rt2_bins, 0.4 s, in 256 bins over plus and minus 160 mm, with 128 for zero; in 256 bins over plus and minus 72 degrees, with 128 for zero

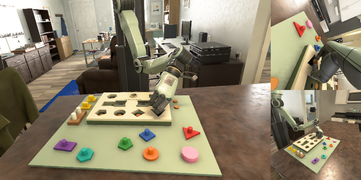R 612 203 50, -4 -47 -88, 98 -18 5, 7, tips 22 36 128, 24 74 131, 8 53 82, -13 49 73. Base. Camera 1224 211 426, -90 -14 -41, -12 99 -7

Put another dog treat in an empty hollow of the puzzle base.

0 128 128 127 128 128 128 245 128 128 128 127 128 129 128 128 128 128 128 128 128 128 128
